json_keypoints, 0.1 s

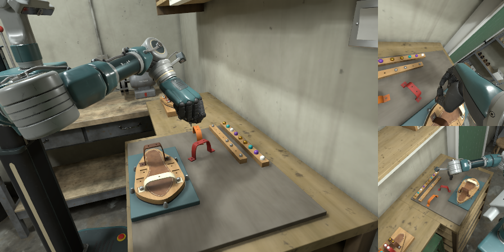R 559 -180 148, 4 2 -100, 75 -67 2, 1, tips 17 34 107, 19 55 108, 7 45 63, -10 41 57, -22 41 51. Base. Camera 560 -780 415, -1 91 -41, 100 -2 -8
{"arm": {"points": [554.7, -181.7, 268.0, 551.5, -172.7, 148.0, 567.3, -186.8, 148.3], "thumb": [17.5, 33.8, 106.9], "index": [18.7, 54.9, 108.2], "middle": [6.7, 45.0, 63.0], "ring": [-10.1, 41.5, 56.9], "little": [-21.5, 41.2, 51.4]}, "base": [0.0, 0.0, 0.000]}

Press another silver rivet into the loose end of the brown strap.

{"arm": {"points": [499.8, -191.9, 286.3, 501.3, -181.0, 166.4, 514.4, -196.7, 166.9], "thumb": [17.7, 39.8, 103.8], "index": [19.7, 49.2, 105.0], "middle": [6.7, 45.2, 63.1], "ring": [-10.4, 41.7, 56.7], "little": [-21.4, 41.7, 50.9]}, "base": [-0.1, -0.2, 0.000]}
